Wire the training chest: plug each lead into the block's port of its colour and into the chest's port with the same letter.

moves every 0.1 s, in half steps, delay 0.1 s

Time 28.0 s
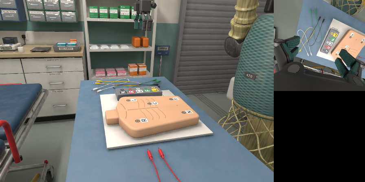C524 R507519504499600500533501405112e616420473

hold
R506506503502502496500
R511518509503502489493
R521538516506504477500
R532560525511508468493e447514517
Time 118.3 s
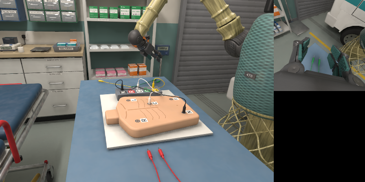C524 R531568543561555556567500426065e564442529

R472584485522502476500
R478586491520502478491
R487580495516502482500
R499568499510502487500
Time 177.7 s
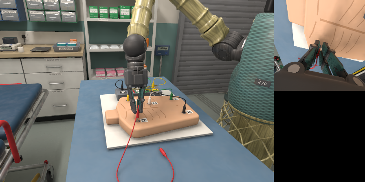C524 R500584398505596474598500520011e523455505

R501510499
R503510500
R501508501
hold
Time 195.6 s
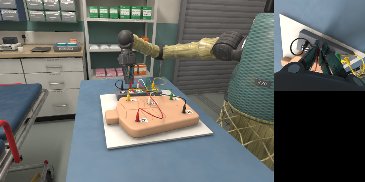C524 R491587480510596475593500537011e547568591

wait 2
R501506499
R501510501
R501512501
R503514503
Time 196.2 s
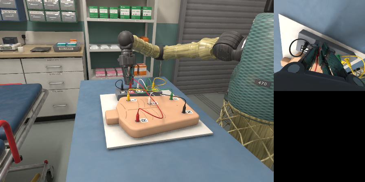C524 R491588480510596474593500537011e548569591

R503514503
R501516501
R501520501e501506499
R501522501
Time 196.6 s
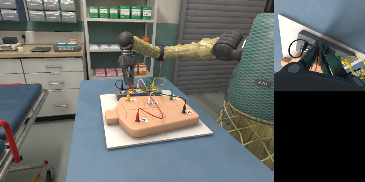C524 R491588480510596473593501537011e549570591

R501522501
hold
hold
hold
R503506500
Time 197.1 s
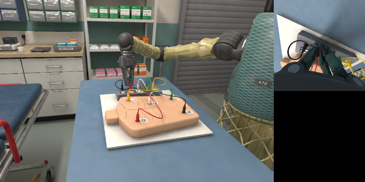C524 R491590480510596473593500536011e549571591

R503498500
R503496500
hold
hold
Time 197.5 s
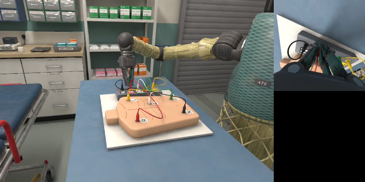C524 R491589480510596474593500537011e548570591

R503498500500500500500
hold
hold
hold
R501498499500500500500
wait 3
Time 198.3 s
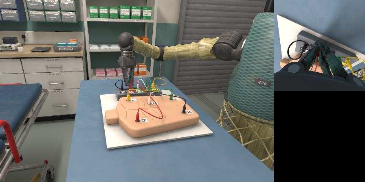C524 R491589480510596474593500536011e549570591

R501498499500500500517
hold
hold
hold
R501498501
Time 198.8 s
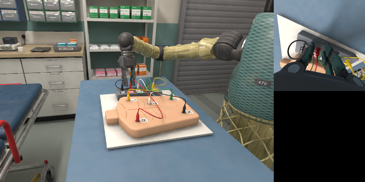C524 R491589480510596474593500536028e548570591

R500488506
R498474507501498499500
R498456510e493482501
R503442514500500500515e497468508
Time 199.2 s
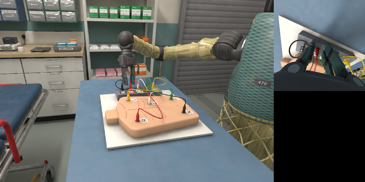C524 R490585481510596475593500537028e548568591

R514426514e497474506
R528418509500500500536
R542414501e492476500
R557416496501500499534e491466503
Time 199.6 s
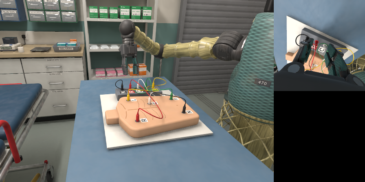C524 R494569484510596474593500537065e547563591

R567414491
R565416490500498500530
R558428491
R548440493501500499512
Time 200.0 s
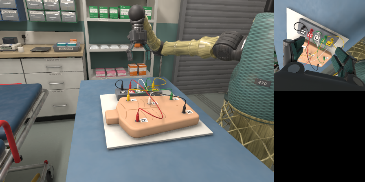C524 R507551483509596474593501537106e544558591

R534458495
R521474496
hold
hold
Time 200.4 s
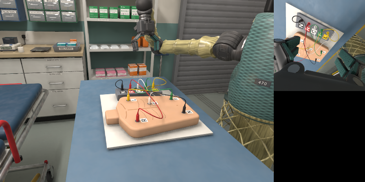C524 R514543482510596475593500537112e542556590

R501500499
hold
hold
hold
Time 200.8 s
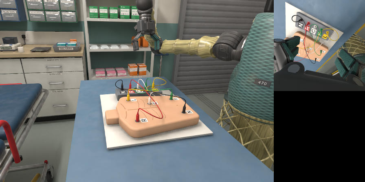C524 R514543482510596475593500537112e542556590

hold
hold
hold
hold
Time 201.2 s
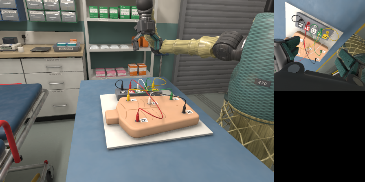C524 R514543482510596475593500537112e542556590

hold
hold
hold
hold
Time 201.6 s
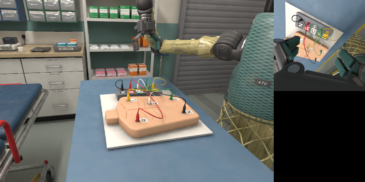C524 R514543482510596475593500537112e542556590

done
